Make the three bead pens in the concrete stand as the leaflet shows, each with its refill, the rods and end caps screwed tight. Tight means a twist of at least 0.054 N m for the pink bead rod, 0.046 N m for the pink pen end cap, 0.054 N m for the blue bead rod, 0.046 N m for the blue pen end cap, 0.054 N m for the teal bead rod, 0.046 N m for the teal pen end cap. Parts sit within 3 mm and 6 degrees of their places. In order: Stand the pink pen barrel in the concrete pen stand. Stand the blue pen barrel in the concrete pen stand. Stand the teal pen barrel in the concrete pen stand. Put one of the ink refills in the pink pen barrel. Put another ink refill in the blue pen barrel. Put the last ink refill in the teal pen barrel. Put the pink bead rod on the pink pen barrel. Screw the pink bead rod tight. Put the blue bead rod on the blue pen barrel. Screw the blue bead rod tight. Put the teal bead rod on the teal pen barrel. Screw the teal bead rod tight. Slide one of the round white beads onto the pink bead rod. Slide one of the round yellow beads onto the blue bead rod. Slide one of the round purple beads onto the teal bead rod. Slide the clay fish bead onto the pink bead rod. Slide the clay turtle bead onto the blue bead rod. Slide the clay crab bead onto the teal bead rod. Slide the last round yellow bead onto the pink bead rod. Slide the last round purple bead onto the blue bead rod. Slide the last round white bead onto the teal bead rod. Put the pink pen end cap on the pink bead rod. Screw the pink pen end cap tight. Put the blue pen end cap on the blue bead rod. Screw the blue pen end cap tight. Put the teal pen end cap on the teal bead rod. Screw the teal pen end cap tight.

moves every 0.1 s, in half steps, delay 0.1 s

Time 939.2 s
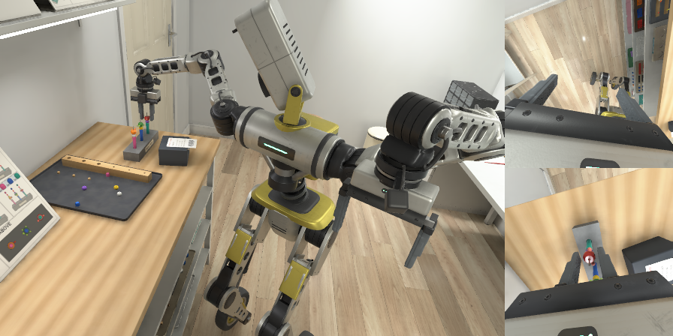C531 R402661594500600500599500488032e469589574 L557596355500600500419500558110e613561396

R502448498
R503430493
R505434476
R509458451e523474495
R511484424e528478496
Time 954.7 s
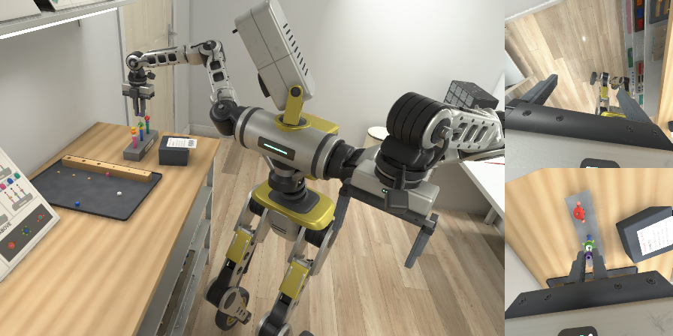C531 R400651577500600500599500484014e470580570 L557596355500600500419500558110e613561396

R500512500e499510504
R500510500e498506502
R500506500e498502500
Re500500500
hold
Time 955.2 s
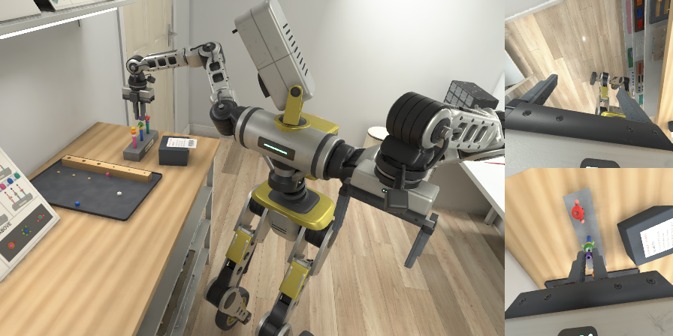C531 R400653576500600500599500484014e470582571 L557596355500600500419500558110e612561396

hold
R500510500
R500516500
R500518500
R500514500
R500508500
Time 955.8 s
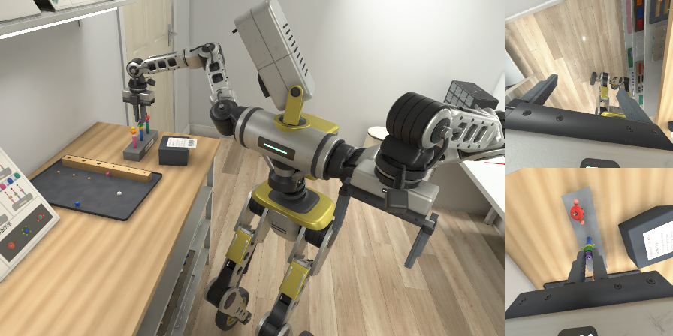C531 R400657577500600500599500484014e469583571 L557596355500600500419500558110e612561396

hold
hold
R500502500500500500514
hold
hold
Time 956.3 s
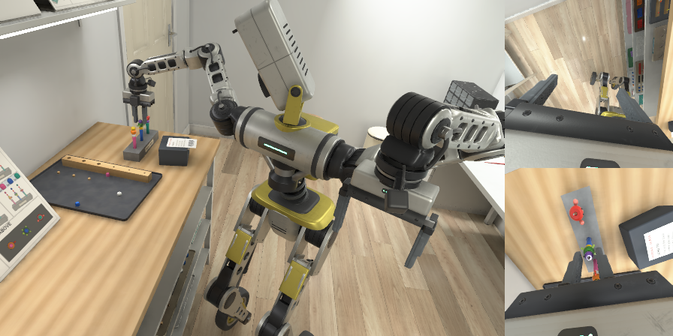C531 R400657577500600500599500484028e470583571 L557596355500600500419500558110e612561396

hold
R500488500
R500468500
R500450492
R500444475
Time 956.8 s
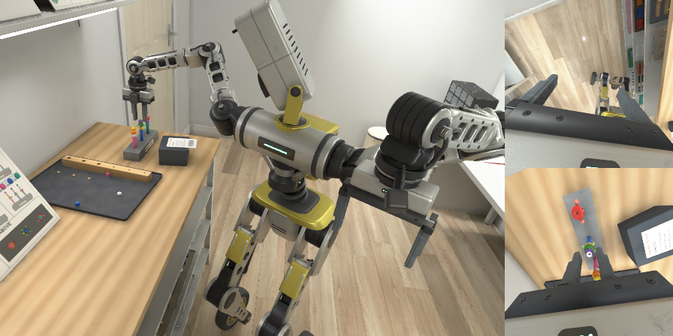C531 R400651576499600500599500484028e470581571 L557596355500600500419500558110e612561396

R502458448
R504486417
R505508396
R506518390500502500500
R506522390e477494489
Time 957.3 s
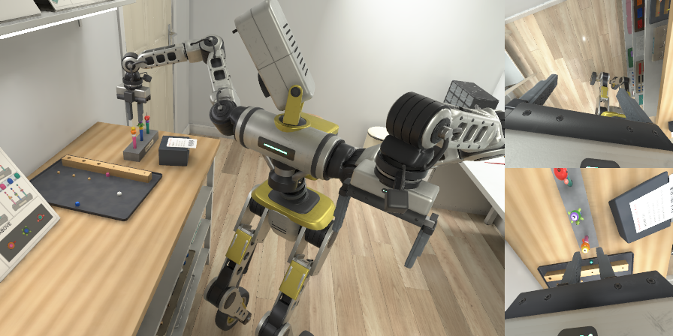C531 R401648554500600501599501484028e470575567 L557596355500600500419500558110e612561396

R504526390e469500489
R504530392498502498500
R505536394
R505542396500502500500
R505546398
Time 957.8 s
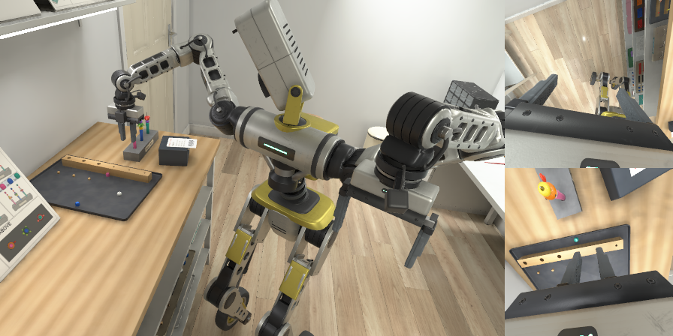C531 R402656526500600501598500482028e458575563 L557596355500600500419500558110e612561396

R503550399
R504554401498502500500
R504554403
R504552409
R504544421
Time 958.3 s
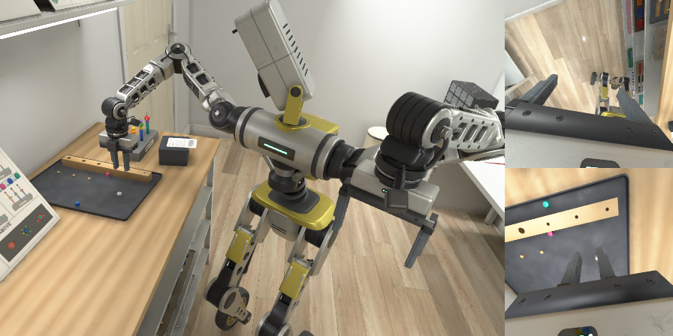C531 R404672498500600500598500481028e440585554 L557596355500600500419500558110e612561396

R504532444
R501518467
R499508486
R499502496
R500500500500502500500
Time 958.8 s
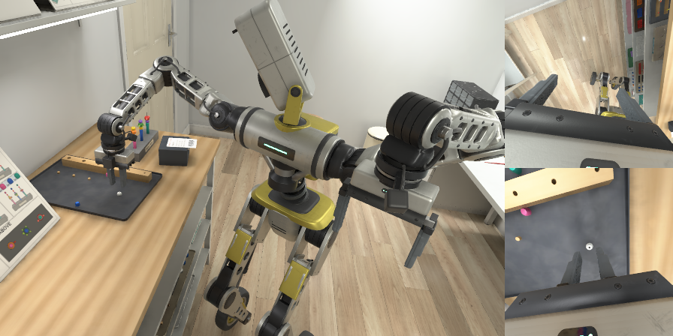C531 R404675491500600500598500481028e434593551 L557596355500600500419500558110e612561396

hold
hold
R500514500
R502530500
R502538500
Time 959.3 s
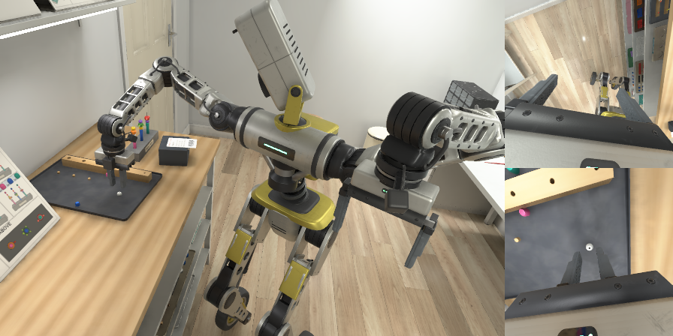C531 R404678491500600500598500480028e433595551 L557596355500600500419500558110e612561396

R500538500
R500532500
R502524500
R500512500
hold
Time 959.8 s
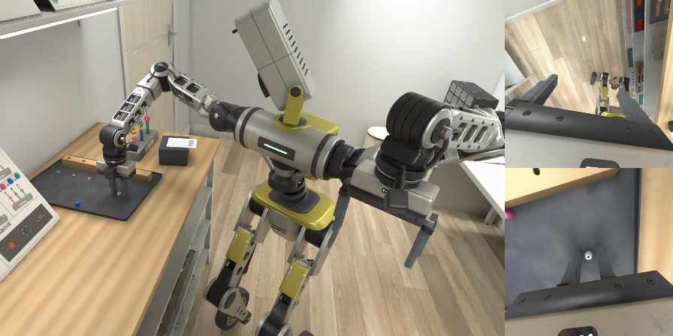C531 R404685491500600500598500480028e431598550 L557596355500600500419500558110e612561396

R500500500
hold
R500500500500500500483
hold
hold
hold
